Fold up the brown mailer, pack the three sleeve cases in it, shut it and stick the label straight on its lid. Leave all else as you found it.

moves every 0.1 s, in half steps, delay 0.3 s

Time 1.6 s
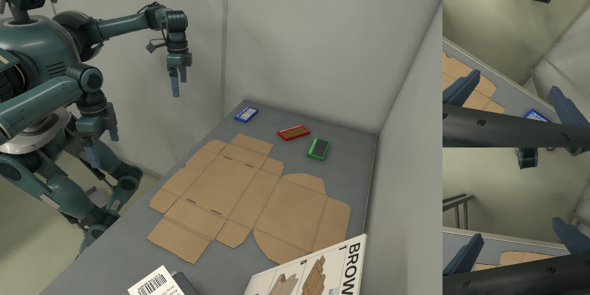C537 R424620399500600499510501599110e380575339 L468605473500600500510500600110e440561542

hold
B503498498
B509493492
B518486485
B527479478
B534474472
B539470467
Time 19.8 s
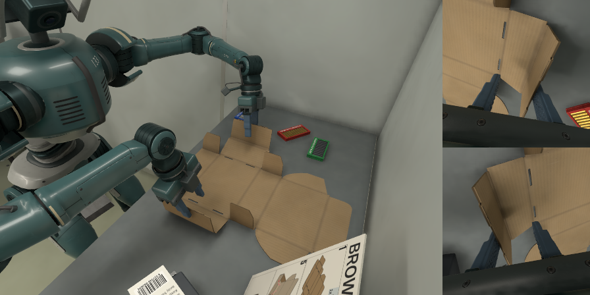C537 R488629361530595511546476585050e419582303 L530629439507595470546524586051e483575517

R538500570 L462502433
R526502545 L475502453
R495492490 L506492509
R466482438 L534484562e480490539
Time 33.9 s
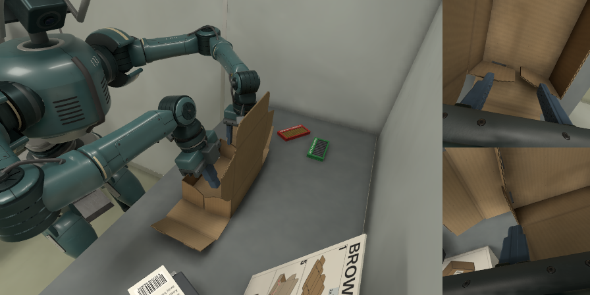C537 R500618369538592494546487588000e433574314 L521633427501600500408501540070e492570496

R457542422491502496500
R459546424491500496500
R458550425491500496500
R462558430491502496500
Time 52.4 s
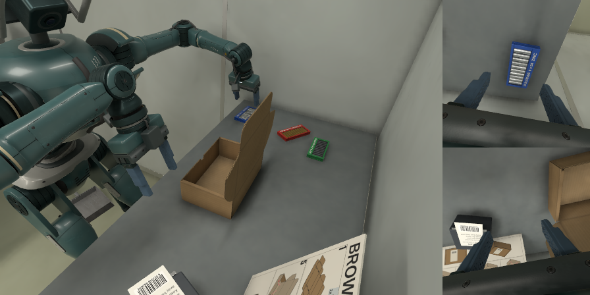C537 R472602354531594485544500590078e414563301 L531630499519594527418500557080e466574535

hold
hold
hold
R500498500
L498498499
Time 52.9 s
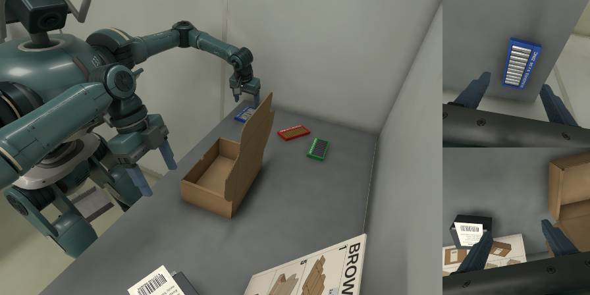C537 R472602354531594485544500590078e414563301 L531633501518594529415500553080e465575535

hold
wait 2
L509536520e497500501
L514570533e496504502
L510568525
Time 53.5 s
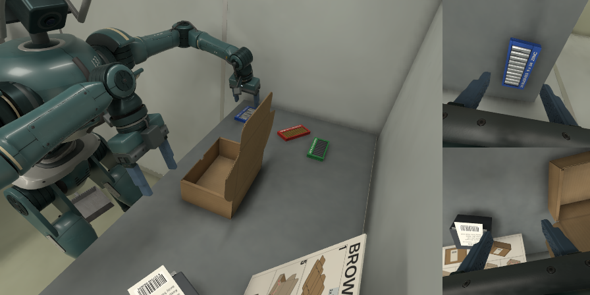C537 R472602354531594485544500590078e414563301 L531633501518594529415500553080e465575535

L503548509
L500528500
L500518500
L500510500
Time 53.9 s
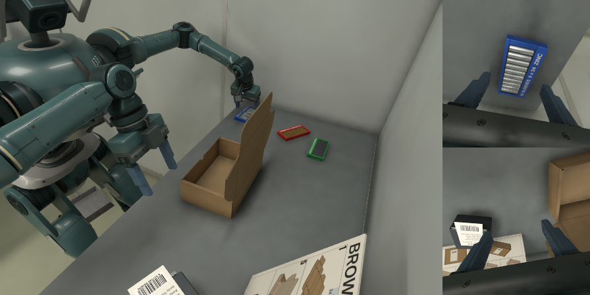C537 R472602354531594485544500590078e414563301 L533644506518594529415500553080e465576535

hold
hold
L500498500500500500471
hold
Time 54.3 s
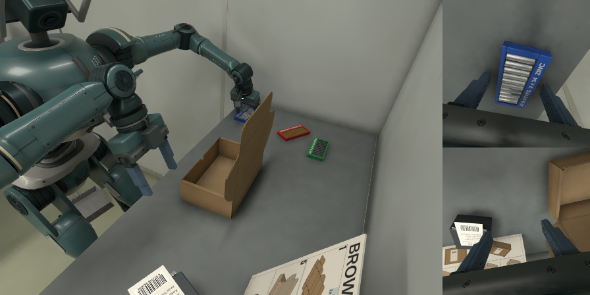C537 R472602354531594485544500590078e414563301 L533648506518594529416500553080e466577535

L500500500
hold
hold
hold
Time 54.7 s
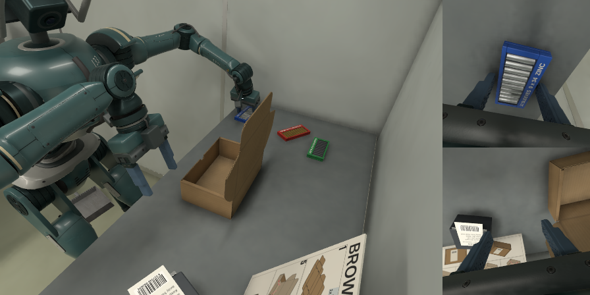C537 R472602354531594485544500590078e414563301 L533648506518594529416500554061e466577535

L500498500
L500480500500500500494
L499460494500502500500
L493446474499510502500
L485440450498520503500
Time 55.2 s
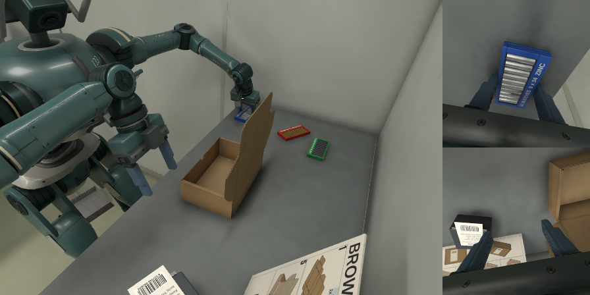C537 R472602354531594485544500590078e414563301 L533648506518594529416499553056e466577535

L481448430497528505500
L478460419497534505500
L477468414497536505500
L475470413497536505500
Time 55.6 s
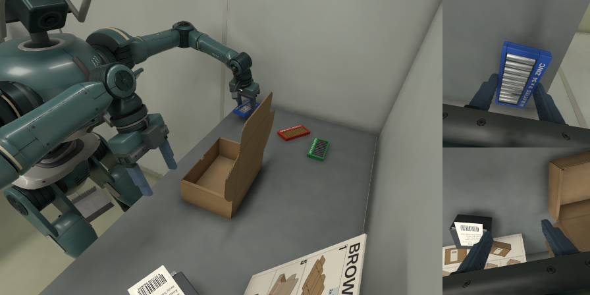C537 R472602354531594485544500590078e414563301 L531636498519595526422499562056e465575535

L476470411498536503500e525478476
L478468412496536502500e528478471
L477468414496536502500e528486471
L474472414497536501500e530484465
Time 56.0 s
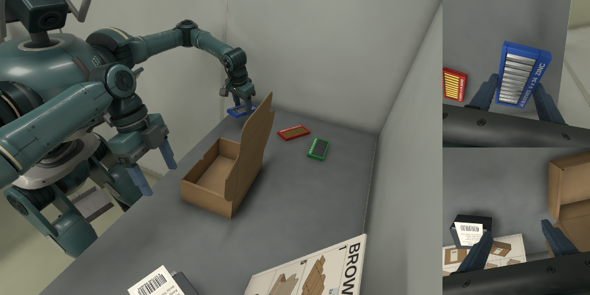C537 R472602354531594485544500590078e414563301 L526630481522596519439498579056e470573531

L477470414497536501500
L478468412497536501500
L475470413498536499500
L475472413499536497500
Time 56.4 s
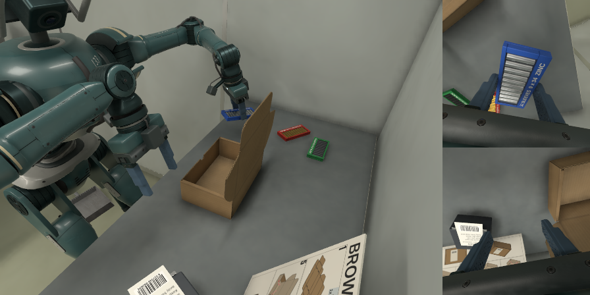C537 R472602354531594485544500590078e414563301 L520622459525596509466500594056e476569524

L476480411499536497500
L476490408497536498500e528482442
L476502408498536496500
L475512410499536494500
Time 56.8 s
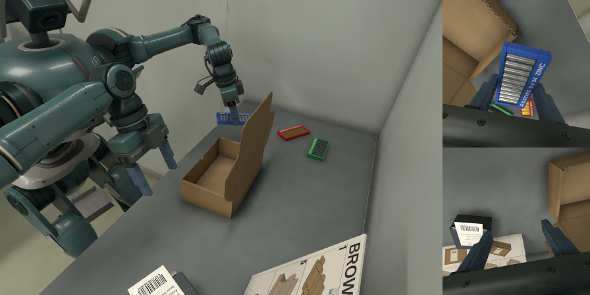C537 R472602354531594485544500590078e414563301 L515616440527596501494501600056e483565514

L475522410499536494500
L477526414499536494500
L479534418499534494500
L480538428499528494500
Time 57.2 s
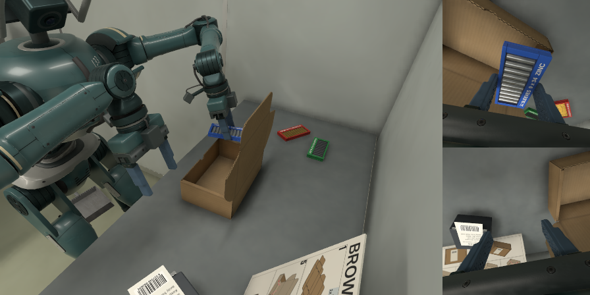C537 R472602354531594485544500590078e414563301 L510617419529595493521501598056e490563500

L488526456499518497500
hold
L499498502498500499500
hold
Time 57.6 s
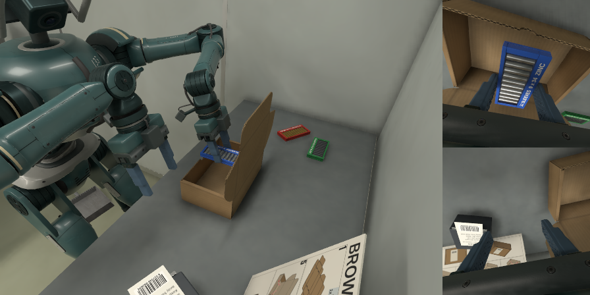C537 R472602354531594485544500590078e414563301 L505625403530594485544500590056e494566486

hold
L506530499
L511562498
R501500498 L514574497e504528491
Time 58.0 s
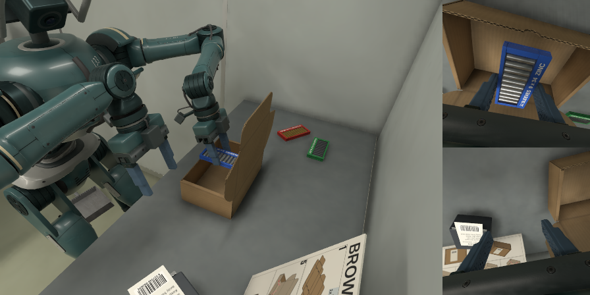C537 R472602354531594485544500590078e414563301 L505625402531594484545500590056e494567485

L511570498
L506558499
L503546499
L500532500
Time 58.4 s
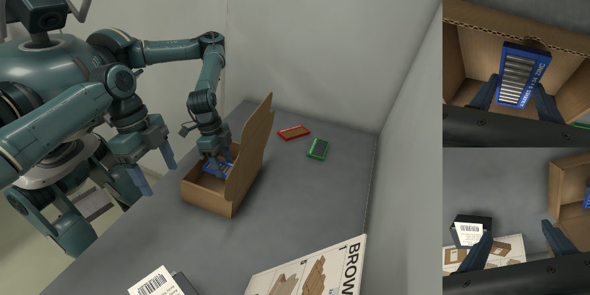C537 R472602354531594485544500590078e414563301 L508638402531594485545500590056e495571484

L500520500
hold
L500502500
hold
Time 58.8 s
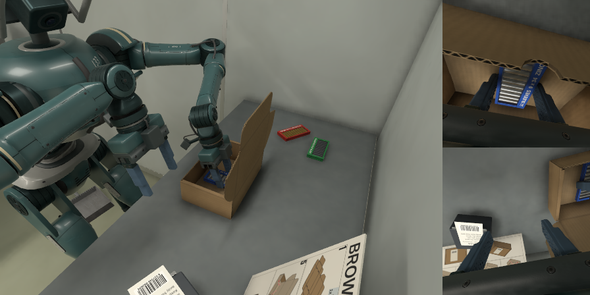C537 R472602354531594485544500590078e414563301 L508647402531594485545500589056e495576483

hold
L500502500500500500524
hold
L500502500
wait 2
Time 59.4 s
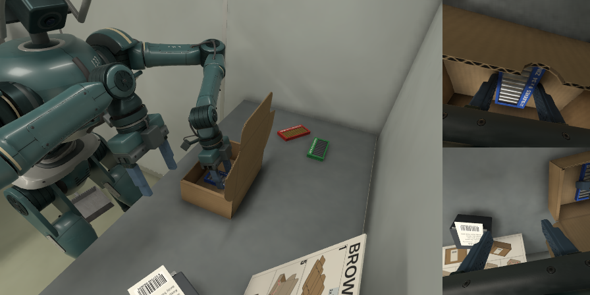C537 R472602354531594485544500590078e414563301 L508648402531594485545500589056e495577482

hold
L499482502
L495454504
L490428505
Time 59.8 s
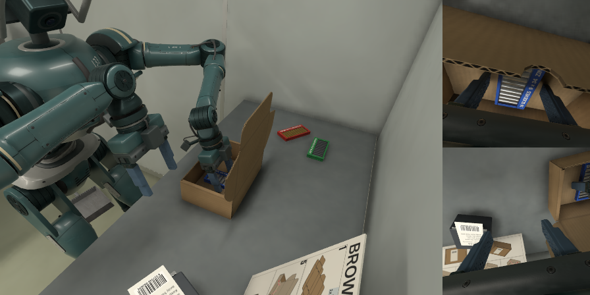C537 R472602354531594485544500590078e414563301 L508648402531594485545500589080e495577482

L486414507
L494414525502494501500
L511424553501484503500
L523434572501478503500
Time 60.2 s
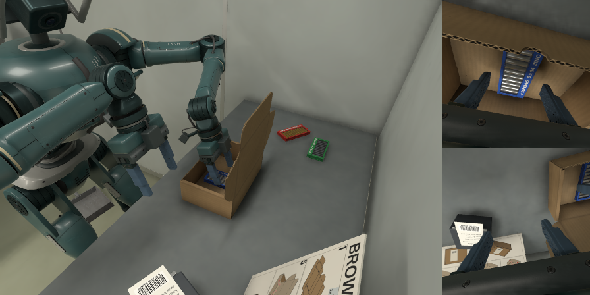C537 R472602354531594485544500590078e414563301 L507639402531594485545500590080e495573484

L527436579501476503500
L530440579501474503500
L539450580502474504500e475482558
L551460580501474503500e475486550
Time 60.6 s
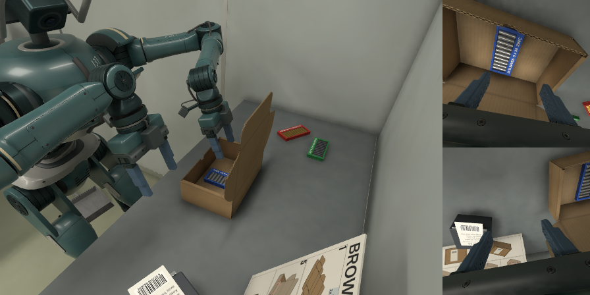C537 R472602354531594485544500590078e414563301 L509622412531594488535500594080e492565494

L560472581502474501500
L568484579502476501500
L574494574502476501500
L575500572501474498500
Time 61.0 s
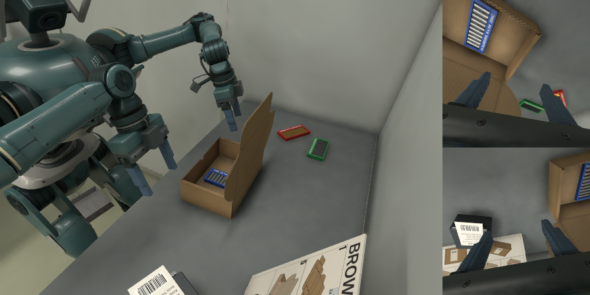C537 R472602354531594485544500590078e414563301 L517610430531595494516501599080e487561507

L578502571501474498500
L578508567501476498500
L581516562501474498500
L582530553501474498500
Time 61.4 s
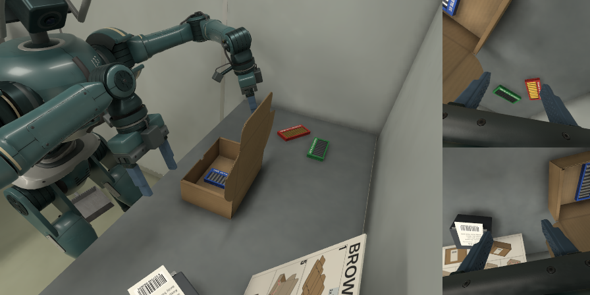C537 R472602354531594485544500590078e414563301 L533608447531595501497500600080e483563514

L583542541501474498500e518510471
L582554531499476497500e521508464
L582560524500476496500e525516454
L574568519500476496500
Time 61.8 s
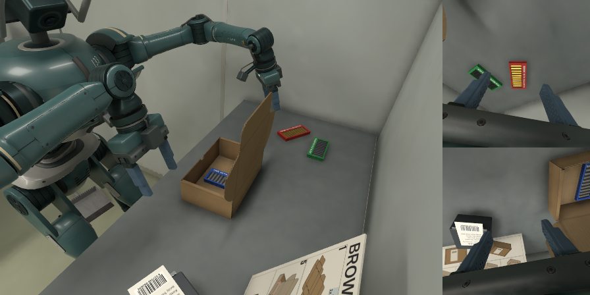C537 R472602354531594485544500590078e414563301 L548610460530595506480500598080e484566513

L561576513500480496500
L542564508500488496500
L518532502501494498500
hold
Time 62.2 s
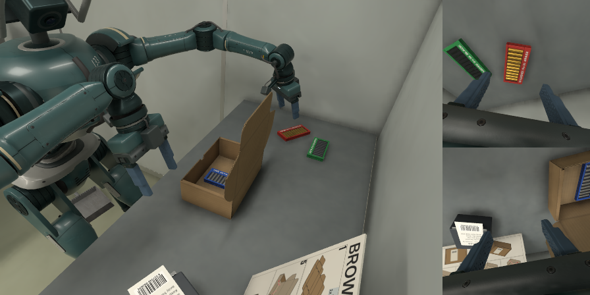C537 R472602354531594485544500590078e414563301 L566623467530595513462500592080e490569503

hold
hold
L515538510
L527570520
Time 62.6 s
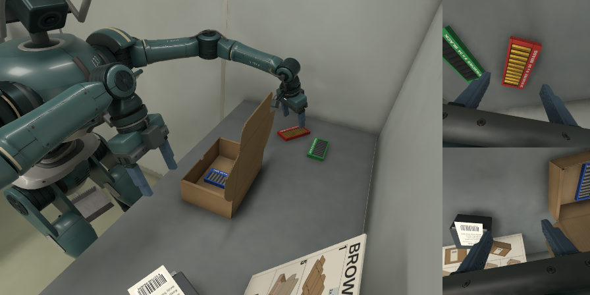C537 R472602354531594485544500590078e414563301 L573633469530594516454500589080e492573498

L520570513
L507546504
L500526500
L500518500
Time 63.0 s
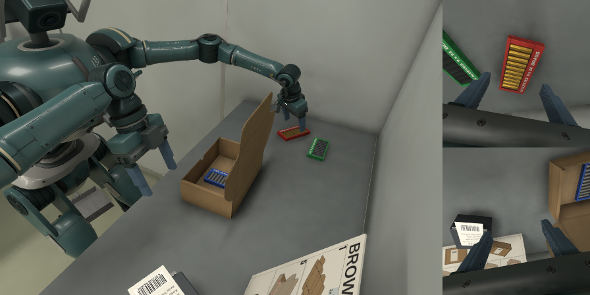C537 R472602354531594485544500590078e414563301 L575638471530594516454499589080e493577495

L500510500
hold
L500500500
hold
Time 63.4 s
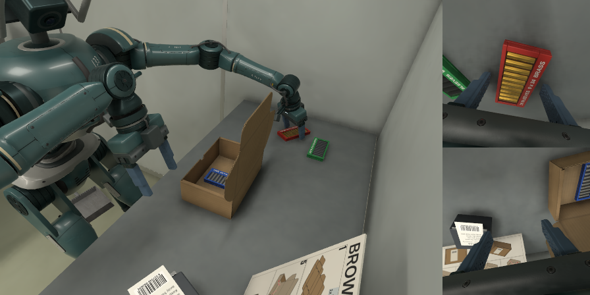C537 R472602354531594485544500590078e414563301 L577648472530594516454500589080e493581494

L500500500500500500471
hold
hold
hold
hold
